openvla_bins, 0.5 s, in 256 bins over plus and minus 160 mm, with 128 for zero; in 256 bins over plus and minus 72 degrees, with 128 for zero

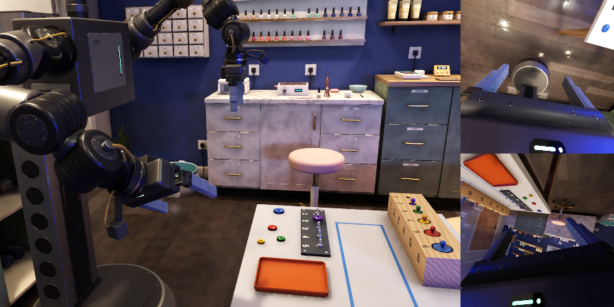R -83 84 718, 59 35 73, -80 31 51, 110. L 20 -152 1193, 2 96 28, -17 28 -94, 110. Camera 1182, -2 -96 -28

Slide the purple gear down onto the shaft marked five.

219 111 230 97 94 56 255 128 128 128 128 128 128 255
